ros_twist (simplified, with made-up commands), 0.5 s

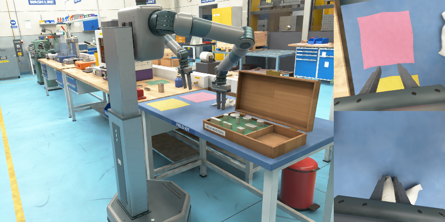R 524 -158 12, 0 0 -100, -11 99 0, 28. L 510 202 98, 15 0 -99, 0 -100 0, 55. Base. Camera -724 -1501 566, 50 82 -30, 85 -53 -5

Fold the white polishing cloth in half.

right_twist: {linear: {x: 0.000, y: 0.000, z: 0.000}, angular: {x: 0.00, y: 0.00, z: 0.00}}
right_gripper: {position: 0.009}
left_twist: {linear: {x: 0.000, y: 0.000, z: 0.000}, angular: {x: 0.00, y: 0.00, z: 0.00}}
left_gripper: {position: 0.055}
cmd_vel: {linear: {x: 0.000, y: 0.000}, angular: {z: 0.000}}
